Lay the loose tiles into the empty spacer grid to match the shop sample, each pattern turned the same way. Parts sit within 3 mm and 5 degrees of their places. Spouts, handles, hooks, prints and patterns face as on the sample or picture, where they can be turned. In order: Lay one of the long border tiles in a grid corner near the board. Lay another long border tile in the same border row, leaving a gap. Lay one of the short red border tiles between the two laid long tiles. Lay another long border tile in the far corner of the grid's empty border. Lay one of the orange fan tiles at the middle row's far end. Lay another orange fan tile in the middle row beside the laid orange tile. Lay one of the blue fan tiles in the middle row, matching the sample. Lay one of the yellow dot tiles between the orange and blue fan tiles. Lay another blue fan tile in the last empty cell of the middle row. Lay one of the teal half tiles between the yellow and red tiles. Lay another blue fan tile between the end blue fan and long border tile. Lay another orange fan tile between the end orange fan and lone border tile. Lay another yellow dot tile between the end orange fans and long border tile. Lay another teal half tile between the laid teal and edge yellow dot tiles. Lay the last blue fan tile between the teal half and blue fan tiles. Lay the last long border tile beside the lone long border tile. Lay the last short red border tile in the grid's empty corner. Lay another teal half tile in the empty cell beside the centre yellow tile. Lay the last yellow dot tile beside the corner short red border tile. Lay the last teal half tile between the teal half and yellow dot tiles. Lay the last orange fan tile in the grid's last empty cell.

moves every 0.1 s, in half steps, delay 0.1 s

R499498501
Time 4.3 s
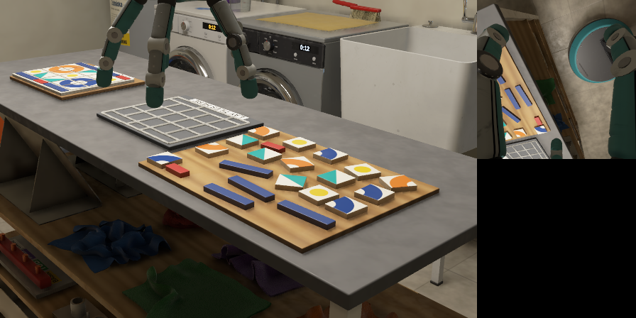C521 R484543433500600500415500553158t500410647i585472647m553573647r447573647l415472647e410412447

B504497500
B513488500
B526477500
B535469500
B540465500
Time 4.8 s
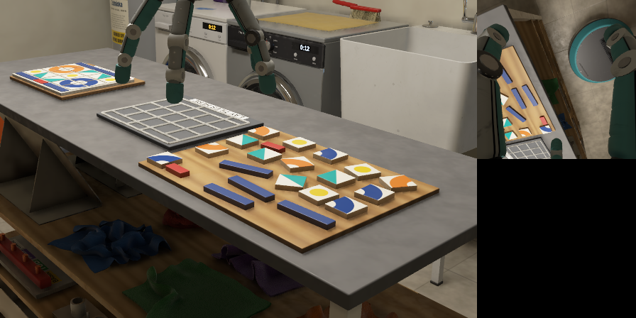C521 R492543436501600500415500553158t500410647i585472647m553573647r447573647l415472647e417412449

R503502500 B538467500
B530473500
B518484500
hold
hold
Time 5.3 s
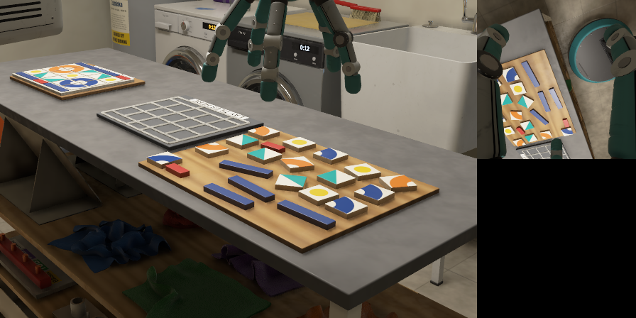C521 R514544442499600500415499553158t500410647i585472647m553573647r447573647l415472647e439412456

hold
hold
hold
hold
hold
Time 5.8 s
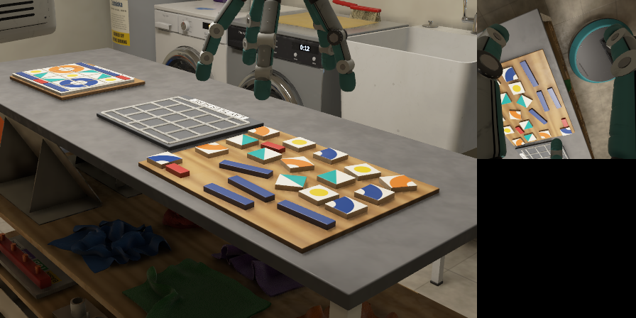C521 R512543441500600500415500553158t500410647i585472647m553573647r447573647l415472647e438412456

hold
hold
Ri503499499l497499499
Ri512496494l488496494
Ri519494489l481494489
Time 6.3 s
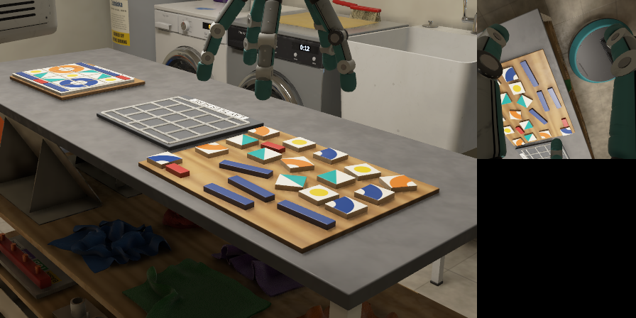C521 R512543441500600500415500553158t500410647i587472646m553573647r447573647l413472646e439412456

Ri516495491l484495491
Ri513496491l487496491
Ri512496491l488496491
Ri505498495l495498495
Ri507498493l493498493
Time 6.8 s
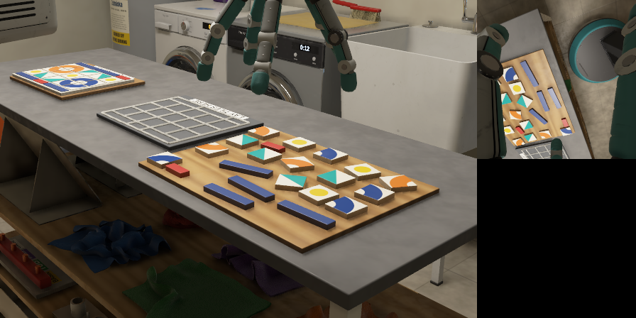C521 R512543441500600500415500553158t500410647i607465634m553573647r447573647l393465634e439412456

Rt500501500i505499496m499499500r501499500l495499496
R500502503500506500500t500504500m497496500r503496500
R501508504500512500500t500508500m496494500r504494500
R503514509500520500500t500510500m494492500r505492500
R504520513500526500500t500510500m494492500r506492500
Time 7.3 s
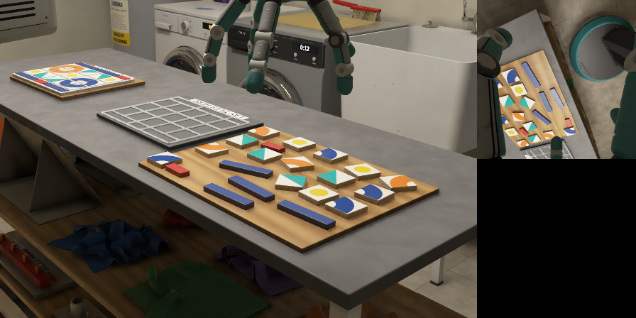C521 R512545442500600500419500558151t500416647i612464630m549568647r451568647l388464630e439412456

R506524514500528500500t500508500m494491500r506491500
R506526514500528500500t500507500m494491500r506491500
R507528516500528500500t500505500m494491500r506491500
R505528517500528497500t500506500m493491500r507491500
R505528517500526497500t500506500m493491500r507491500
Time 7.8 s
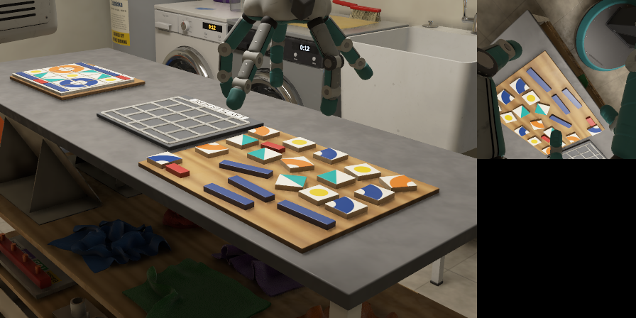C521 R514552446500600500436500577122t500428647i613464629m540555647r460555647l387464629e445415456

R505526517500526500500t500507500m493491500r507491500
R507526516500528500500t500508500m493491500r507491500
R507528516500528500500t500508500m493491500r507491500
R505528517500528500500t500509500m493491500r507491500
R505526517500528500500t500508500m493490500r507490500
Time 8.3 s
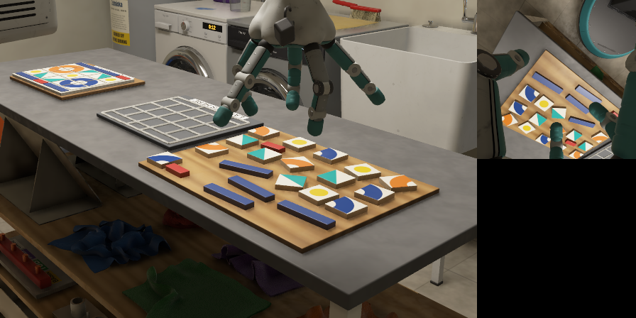C521 R517560450500600500458500591093t500439647i613464629m530542647r470542647l387464629e451418457

R505526517500528500500t500509500m493490500r507490500
R507528516501528499500t500510500m493490500r507490500
R507528516501528499500t500511500m493490500r507490500
R507528516500528500500t500511500m496495500r504495500
R505528517500528500500t500511499m497496499r503496499
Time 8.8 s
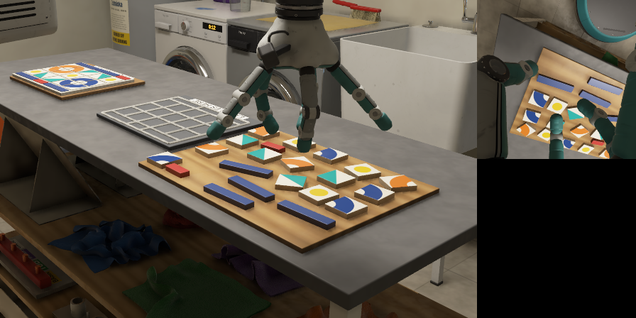C521 R519567455500600500483500599060t500454647i613464629m520528647r480528647l387464629e457423459

R505528517500528500500t500511499
R505526517500528500500t500506499
R506526514499528499500t500502499i498500502m497496499r503496499l502500502
R506526514500528497500t500501500i500499500m500499500r501499500l500499500
R505528517501526499500t500503500
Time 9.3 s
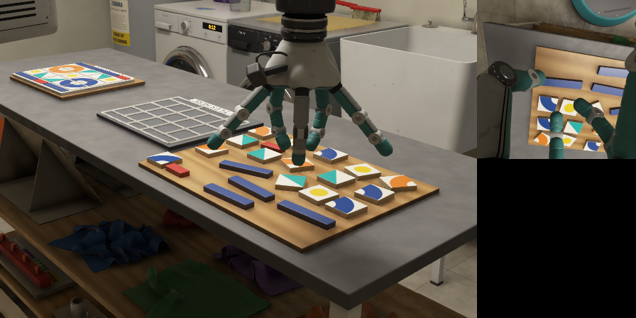C521 R521575459500600500509500600047t500465646i612464630m517524646r482524646l388464630e463428461

R505528517500526500500t500503501
R505528517500528500500t500503501
R507526516500528500500t500501500i499501501m498498500r501498500l501501501
R506526514500528500500i500501500m500501500r500501500l500501500
R507526516501528499500t500501500
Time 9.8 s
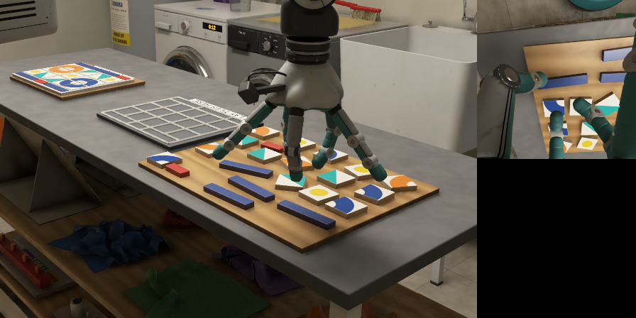C521 R523583463500600500534500594044t500469647i612463630m517524646r483524646l388463630e468433463

R505528517501528499500i501500499m501501500l499500499
R504528516500528500500
R506526514500528500500
R506524514500528500500
R506522514500526500500
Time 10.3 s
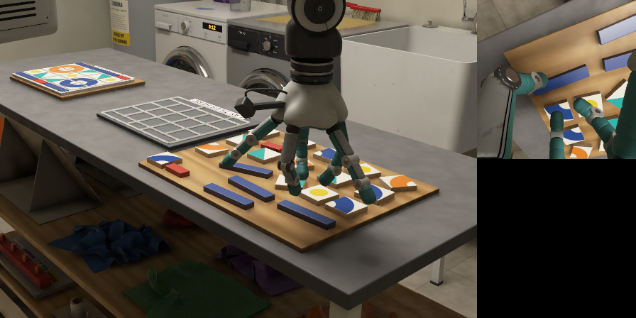C521 R525591468500600500558500582045t500469647i613464629m518525646r483525646l387464629e473439465

R503518511500524500500
R500512508501522499500
R499506504500514497500
R499502501499508499500
hold
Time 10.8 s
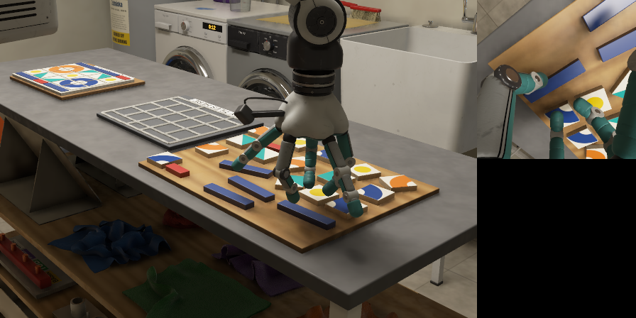C521 R526595470500600500572500570045t500469647i613464629m518525646r483525646l387464629e476443467

hold
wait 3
R496496499
hold
hold
hold
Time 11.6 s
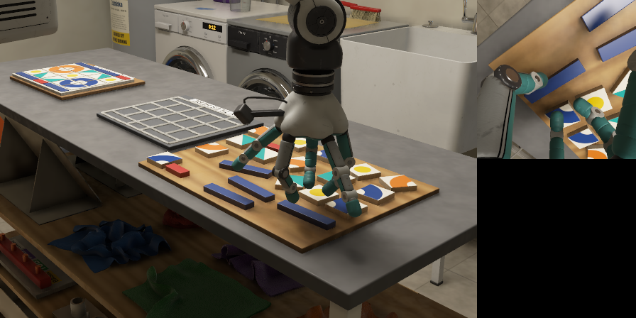C521 R526595470500600500572500569045t500469647i613464629m518525646r483525646l387464629e476443467

R497500500t500503500m499498500r501498500
R497504497t500503499i499500501m499499500l501500501
R497508497t500501500i500499500m500500501r499500500l500499500
R499508496t500501500m500501500r499500500
R499508496t500503499i498501502m498498499r501498499l502501502
R497510494500502500500t500501500i500501500m499499500r501499500l500501500
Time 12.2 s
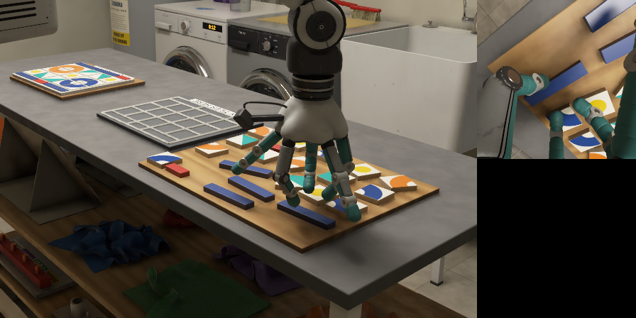C521 R526596469500600500572500569042t500472646i613463629m518524647r482524646l387463629e477444467

R496510496t500502499i499501501m498497499r502498499l501501501
R497510497i498501502l503501502
R497510500t500499501i501499499m500500501r500500501l499499499
R497510500t500498501m501501501
R497510500
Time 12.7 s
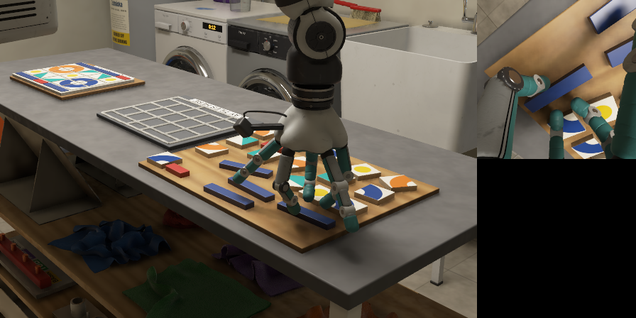C521 R526600469500600500573500569038t500473646i611464631m516522646r484523646l389464631e478447467

R499510499
R499508499
R497506500
R497506500
R497508500
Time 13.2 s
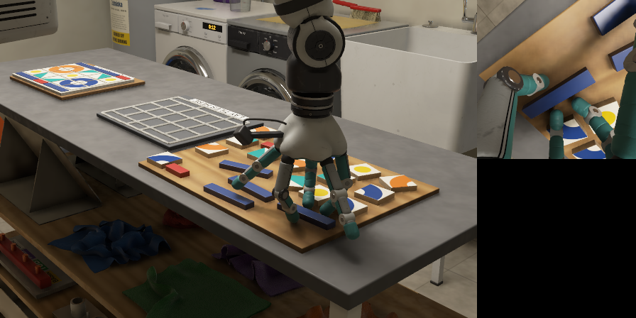C521 R526602469500600500573500569040t500472647i612463630m517523647r483523647l387463629e479449467

R497510500
R497498500
hold
hold
hold
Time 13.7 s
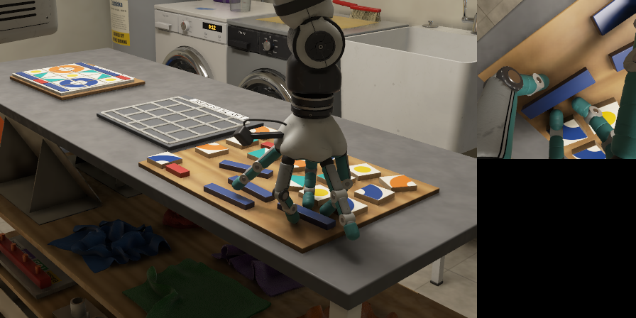C521 R526603469500600500573500569040t500472647i612463630m517522647r484522647l387463629e479449467

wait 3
Rm499500500
R496498499t500502500m498498500r502498500
R494498497t500505500m497496500r503496500
R494498497503500500500m497496500
Rt500505500m497496500r503496500
R499498499500500500500t500505500m497496500r503496500
Rt500505500m497496500r503496500
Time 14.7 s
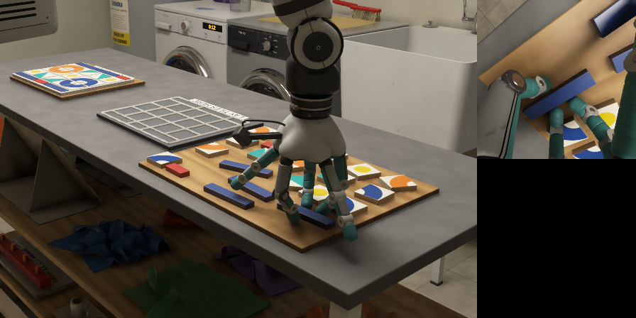C521 R526602469500600501573499569030t500477647i612463630m514519647r486519647l387463629e479449466

R497500500t500505500m497496500r503495500
Rt500505500m497495500r503495500
Rt500500499m497495500r503495500
Rt500503498m498497498r502497498
Rt500504497i497501502l503501503
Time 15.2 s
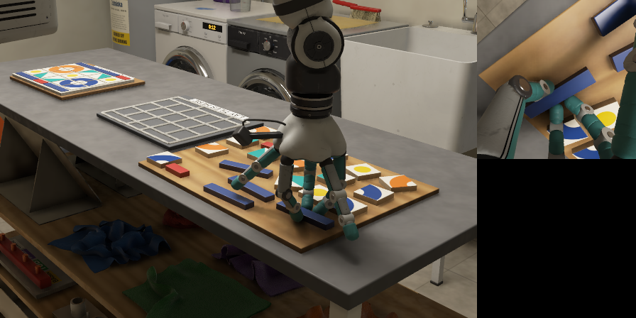C521 R526602469500600500573500569020t500481648i612463630m511514648r489514648l387463629e479449466

Rt500507498i496501504m498498498r502498498l504502504
Ri495502504m499498499l505502504
Ri494502505m499497499l504501503
hold
Ri495502504m499496498r501496498l505501503
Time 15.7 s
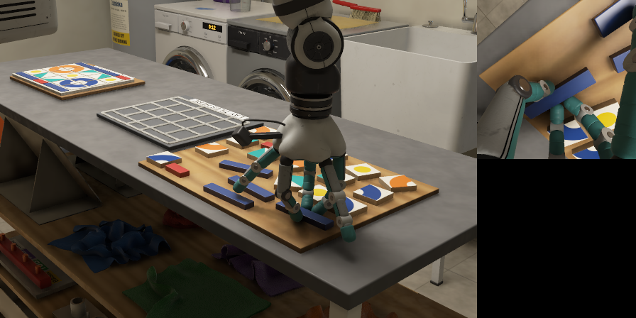C521 R526602469500600500573500568019t500482647i607465634m510515647r490515647l393465634e479449466

Rl505502504
hold
R497496500
R497486500
R497474503
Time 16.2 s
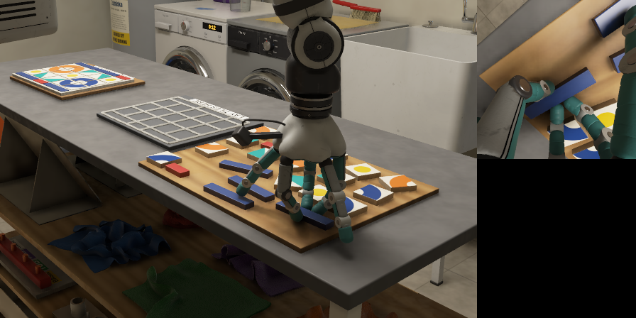C521 R525602469500600500573500569019t500482647i602467638m510515647r490515647l398467638e479449466

R491468508
R484470518
R477474528
R467478541500502500500
R460480553i499500500m500496499r500496499
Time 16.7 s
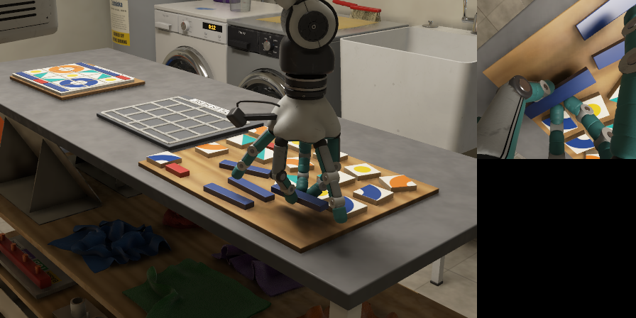C521 R523596472500600500573500568019t500482647i602467638m510514647r490515647l398467638e475443469

R451486565
R444490572
R441494577
R438496580
R438498580501502501500
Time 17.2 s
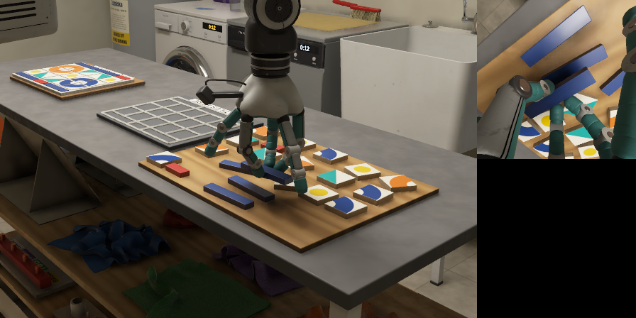C521 R510593490500600500573500568020t500482647i601467638m510514647r490514647l398467638e469437480

R438496580
R438496580
R438498580
R440498579
R440498579
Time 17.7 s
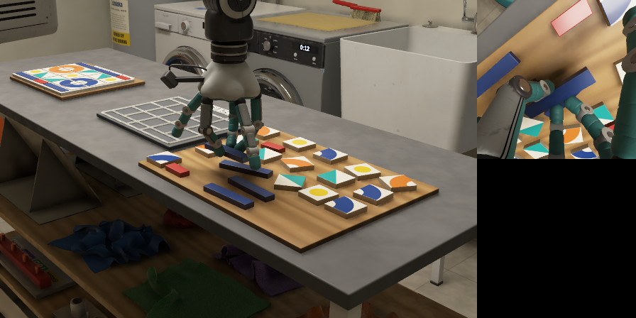C521 R494593512500600500574500567019t500482647i601467638m510514647r490514647l398467638e462435494

R440498579501502499500
R441498580
R440498581
R440498579501500501500
R441500577
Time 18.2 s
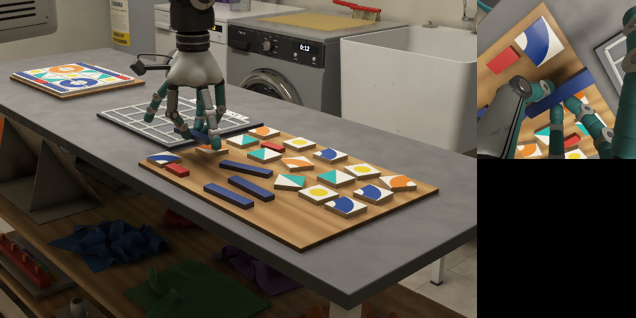C521 R478592533501600500575499566019t500482647i601467638m510514647r490514647l398467638e451434509

R446502573
R450502566
R457504556501502501500
R466504545
R474504534
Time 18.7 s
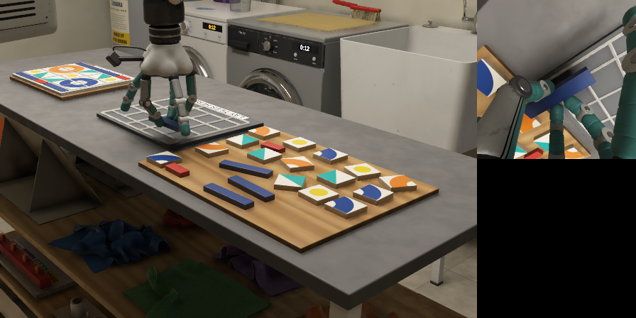C521 R464593552500600500575500566019t500482647i601467638m510514647r490514647l398467638e442437520

R480504522
R490502513
R494500506
hold
hold
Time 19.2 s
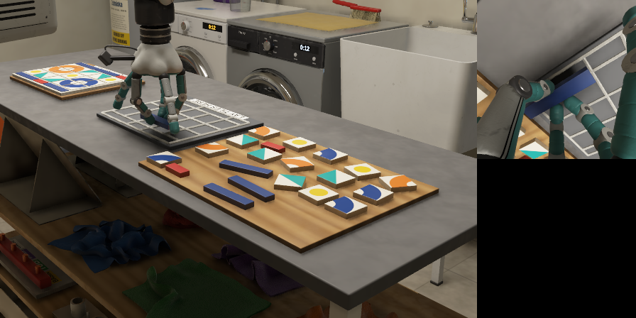C521 R460595559500600500576500566019t500482647i601467638m510514647r490514647l398467638e439438523

hold
hold
hold
R504498496
hold
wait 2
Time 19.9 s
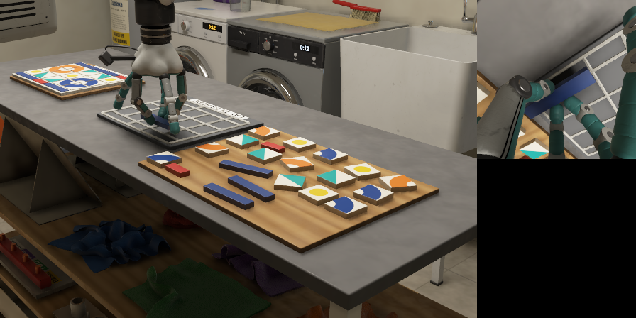C521 R460595559500600501576500566019t500482647i601467638m510514647r490514647l398467638e439438523

R500514497
R500528497t500504498m500497499r500497499
R501528499500502500500t500501500m500499500r500499500
R501518499t500499500m500501500r500501500
R500510497
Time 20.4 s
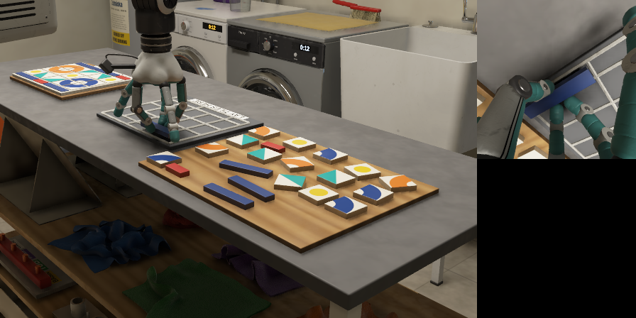C521 R460599559500600500576500565020t500482648i601467638m510515647r490515647l398467638e440442525

Rm501501500r499501500
R500500497t500499500
Rt500497500m503503500r497503500
Rt500495499i504499498m504505500r496505500l497499497
Rt500497499i507498495m504505500r495505500l493498495
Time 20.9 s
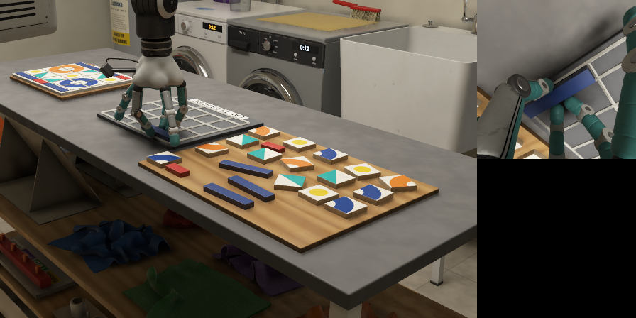C521 R460601559500600501576500565023t500479648i601467638m511516647r490516647l398467638e441443526

Rt500499499i508497494m504504500l491497493
R500496497i507498494m501500500r499500500l493498494
R500484497t500501500m499499500r501499500l496499496
R501472496i503499497l498499498
R506472486m499499500r501499500
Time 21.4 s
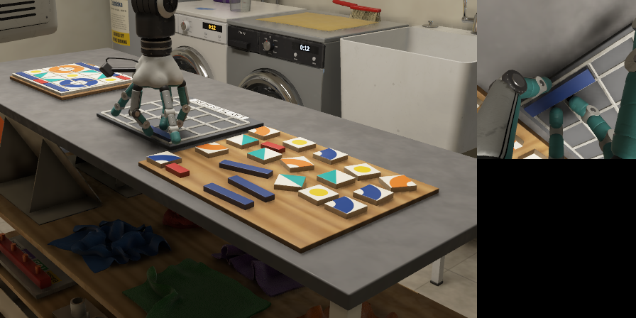C521 R460600559500600500576500565032t500477647i611464631m515520647r485519647l391465633e440442525

R513476473500498500500
R523482452l497499497
R532484435
R539488417500498500500
R545488408i501500500
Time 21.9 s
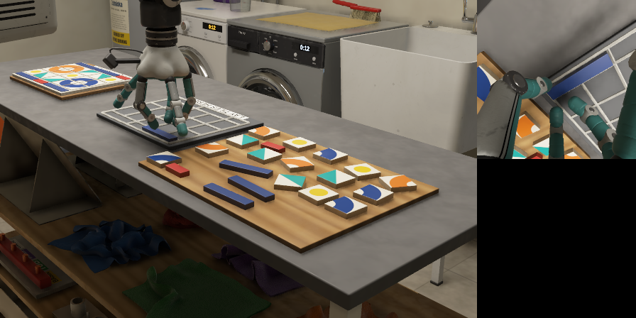C521 R465594550500600500575500566030t500477647i612464629m514519647r486519647l388464630e443436519

R546492404
R546496404
R546498404500498500500
R545498403
R545500403499498499500
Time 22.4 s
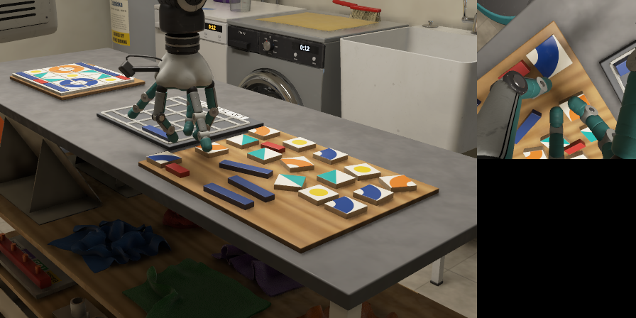C521 R477593525500600501574500567030t500477647i613463629m514519647r486519647l389464631e453433505

R546502404
R546504404
R545506406
R542506411499498499500
R536508423
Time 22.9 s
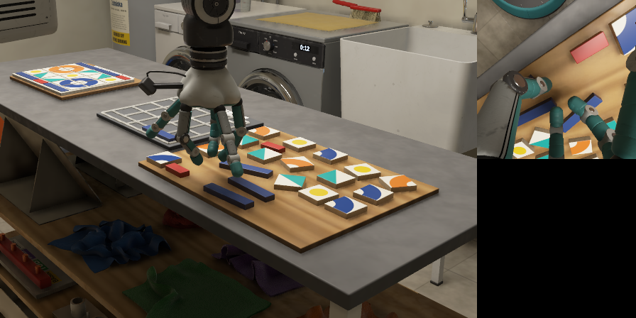C521 R489594500500600501574499567030t500477647i613464629m514519647r486519647l389464631e463433488

R529508438
R520508455500498500500
R512504472
R504502484
hold
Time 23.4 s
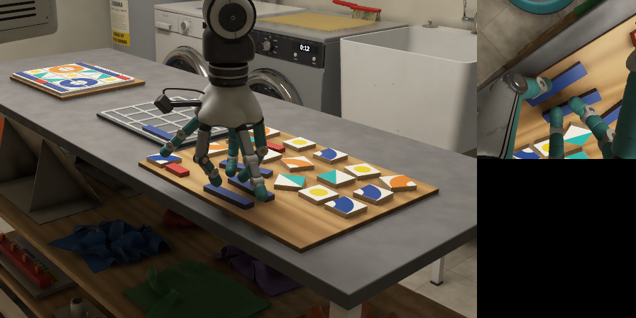C521 R496596485500600501573499569030t500477647i613464629m514519647r486519647l389464631e468435478

R499500499
hold
hold
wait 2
R497498500
R496498501
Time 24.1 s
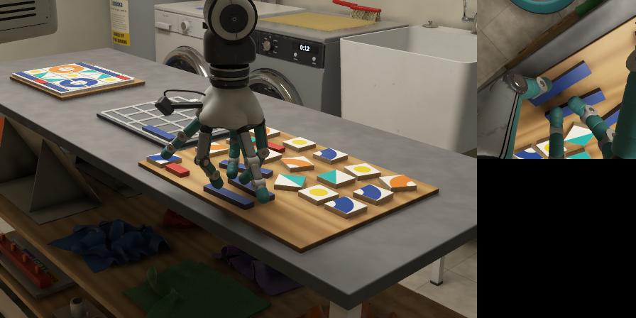C521 R497596484500600501573499569030t500477647i613464629m514519647r486519647l389464631e469436478

hold
hold
hold
R499514501
R499530501
